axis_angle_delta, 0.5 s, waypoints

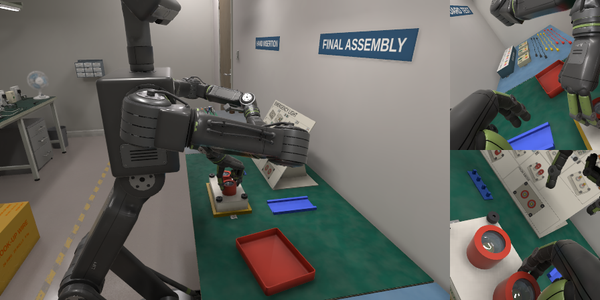R 270 85 83, -1 1 -100, 88 48 0, 45, tips 14 16 124, 23 77 126, 5 76 125, -10 43 56, -22 42 51. L 389 166 175, -7 -31 -95, -13 94 -30, 65, tips 15 -7 124, 24 -86 126, 6 -87 125, -10 -40 66, -21 -39 59. Base. Camera 100 -776 564, 17 92 -37, 98 -18 -1

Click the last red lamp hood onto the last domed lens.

right rotation: -0.08 0.46 -0.88 0.1; gripper: 5.0; thumb: 0.0 -0.4 0.0; index: 0.1 0.3 0.0; middle: 0.0 0.3 0.0; ring: 0.0 0.0 0.0; little: 0.0 0.0 0.0
left position: 0.0 0.0 0.0; rotation: 0.91 -0.42 -0.05 0.3; thumb: 0.0 0.0 0.0; middle: 0.0 0.0 0.0; ring: 0.0 0.0 -0.1; little: 0.0 0.0 0.0
base: 0.0 0.0 0.0
